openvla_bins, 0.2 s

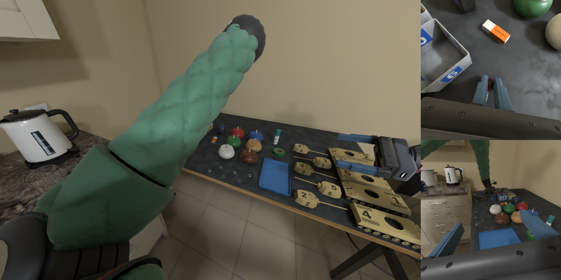R 395 28 420, -79 -17 59, 54 -63 56, 110. L -84 6 873, 56 64 52, 17 53 -83, 13. Camera 493, -1 -84 -54

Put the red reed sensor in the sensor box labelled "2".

128 128 128 128 128 128 255 128 128 128 128 128 127 1
